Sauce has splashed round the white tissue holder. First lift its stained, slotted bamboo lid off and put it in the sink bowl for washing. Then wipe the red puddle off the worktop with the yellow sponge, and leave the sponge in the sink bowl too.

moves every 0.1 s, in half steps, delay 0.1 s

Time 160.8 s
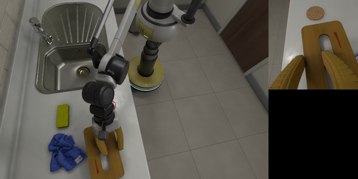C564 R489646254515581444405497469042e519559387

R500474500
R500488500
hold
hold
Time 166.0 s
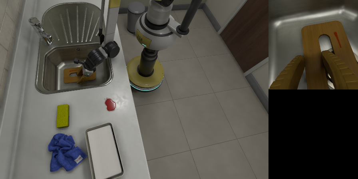C564 R420711368442581491480496598042e493576408

hold
hold
hold
hold
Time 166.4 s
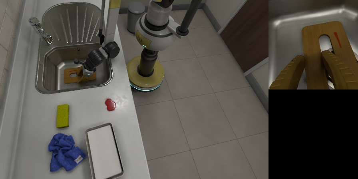C564 R420711368442581491480496598042e493576408

R500502500500500500516
hold
hold
hold
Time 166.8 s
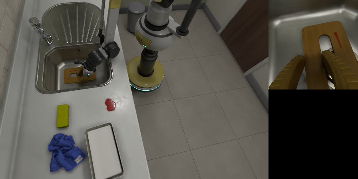C564 R420712368442581491480496598057e493576408

hold
hold
R500490500
R500470500
